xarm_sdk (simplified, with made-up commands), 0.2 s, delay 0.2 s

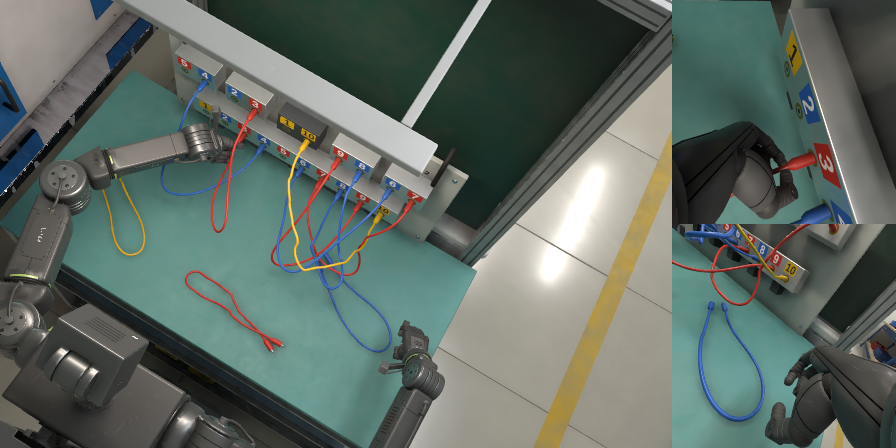R 510 -444 66, 2 21 -98, 97 25 7, 13, tips 14 21 90, 14 58 91, 6 37 62, -9 34 55, -18 33 50. L 719 126 125, 58 -62 -52, 0 -65 76, 0, tips 15 -31 90, 16 -44 91, 6 -37 53, -9 -36 46, -19 -35 43. Base. Camera 16 -312 1710, 38 8 -92, 49 -86 13
right.set_servo_cartesian([510.5, -444.5, 65.6, 175.9, -11.6, 105.1])
right.set_gripper_position(142)
right.move_thumb(13.7, 21.4, 90.2)
right.move_index(14.1, 57.9, 91.3)
right.move_middle(5.6, 36.9, 62.0)
right.move_ring(-8.7, 34.1, 55.2)
right.move_little(-17.8, 32.8, 49.8)
left.set_servo_cartesian([718.8, 126.4, 125.0, 124.5, -22.2, 28.6])
left.set_gripper_position(0)
left.move_thumb(14.6, -31.3, 89.5)
left.move_index(15.9, -44.1, 91.0)
left.move_middle(5.9, -37.4, 52.8)
left.move_ring(-8.7, -36.2, 46.3)
left.move_little(-18.9, -35.5, 42.6)
base.move(0.0, 0.0, 0.0)

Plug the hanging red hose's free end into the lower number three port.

right.set_servo_cartesian([486.6, -440.1, 67.1, 179.9, -12.1, 118.2])
right.set_gripper_position(144)
right.move_thumb(14.4, 20.6, 90.4)
right.move_index(14.2, 58.1, 91.3)
right.move_middle(5.7, 36.3, 61.7)
right.move_ring(-8.8, 34.1, 55.3)
right.move_little(-17.5, 32.8, 49.8)
left.set_servo_cartesian([719.1, 126.2, 124.9, 124.5, -22.2, 28.6])
left.move_thumb(15.6, -42.2, 84.6)
left.move_index(17.9, -32.2, 85.0)
left.move_middle(5.9, -38.5, 51.8)
left.move_ring(-8.8, -36.3, 46.1)
left.move_little(-18.6, -35.4, 42.8)
base.move(0.1, 0.0, 0.0)
